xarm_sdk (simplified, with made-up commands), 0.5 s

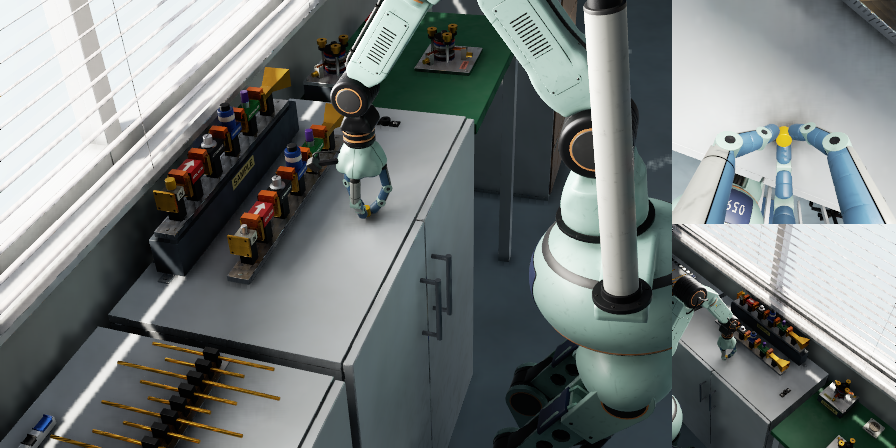R 395 5 22, -1 0 -100, -1 -100 0, 13, tips 0 -14 146, 12 7 147, -13 7 147. Base. Camera -125 1326 1002, 33 -74 -58, -93 -35 -9
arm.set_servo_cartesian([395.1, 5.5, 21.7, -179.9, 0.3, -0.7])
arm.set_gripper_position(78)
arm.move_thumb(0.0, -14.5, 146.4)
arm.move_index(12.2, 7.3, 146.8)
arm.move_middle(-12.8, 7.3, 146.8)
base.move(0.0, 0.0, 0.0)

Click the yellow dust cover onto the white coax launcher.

arm.set_servo_cartesian([422.6, 38.6, 108.4, -179.9, 0.2, -0.7])
arm.set_gripper_position(3)
arm.move_thumb(0.0, -7.2, 142.7)
arm.move_index(0.8, 0.8, 140.2)
arm.move_middle(-1.4, 0.8, 140.3)
base.move(0.0, 0.1, 0.0)
